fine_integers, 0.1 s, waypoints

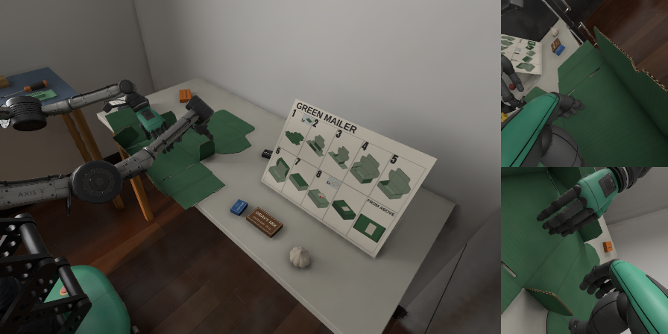R 731 -130 905, 47 0 -88, 2 100 1, 45, tips 15 18 124, 21 77 126, 4 79 125, -12 78 121, -28 81 109. L 611 30 842, 9 0 -100, -2 100 -1, 96, tips 15 12 123, 22 -105 124, 4 -107 125, -12 -107 121, -28 -104 102. Base. Camera 255 -820 1477, 54 52 -66, 70 -71 1
73054,-13006,90505,322,26468,45,4450,1525,1843,12434,2105,7720,12551,430,7867,12505,-1230,7818,12147,-2766,8088,10900,61104,3035,84233,-314,30523,-63,9600,1496,1228,12265,2162,-10542,12395,360,-10661,12493,-1225,-10696,12132,-2785,-10440,10218,0,0,0

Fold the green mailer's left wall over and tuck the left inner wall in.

73050,-12980,90497,323,26525,-45,4696,1526,1680,12451,2108,7725,12561,427,7801,12474,-1233,7790,12145,-2769,8040,10894,61149,3046,84221,-382,30486,-44,9596,1492,1225,12266,2078,-10587,12436,361,-10667,12489,-1281,-10749,12134,-2777,-10446,10240,21,-5,0
